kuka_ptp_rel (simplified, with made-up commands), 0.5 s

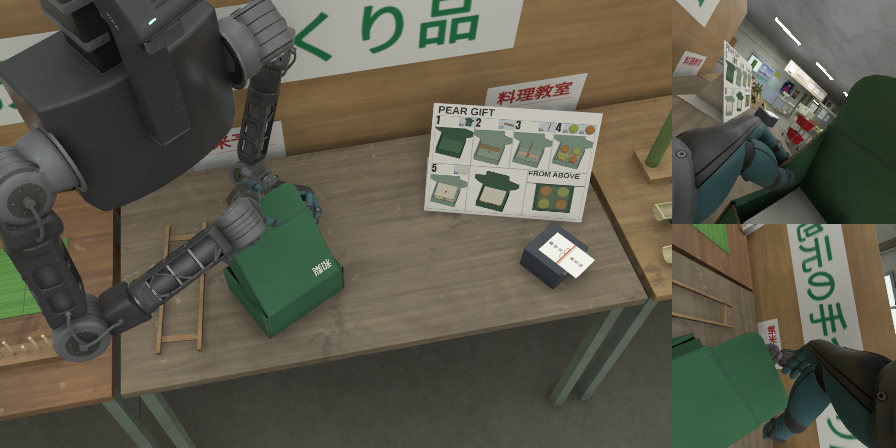R joints 11 14 -71 119 60 -81 -109, 98 149 1132, 2 62 -79, -100 5 1, 74, tips 15 2 125, 21 91 125, 4 92 125, -12 92 122. L joints -43 32 -46 75 65 84 46, 91 271 946, 87 -40 -28, -45 -88 -15, 0, tips 15 -38 125, 24 -54 127, 6 -51 124, -10 -43 56. Torso joints 646. Base. Camera 890 -322 2349, -44 37 -82, 69 73 -4

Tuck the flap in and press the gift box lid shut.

R: PTP_REL {A1 -1.89, A2 1.71, A3 -0.28, A4 -4.85, A5 0.60, A6 4.86, A7 -4.60}
R: GRIP(73.7)
L: SET_thumb({thumb_x -1.2, thumb_y -0.8, thumb_z -1.0})
L: SET_middle({middle_x 0.1, middle_y -1.3, middle_z 0.5})
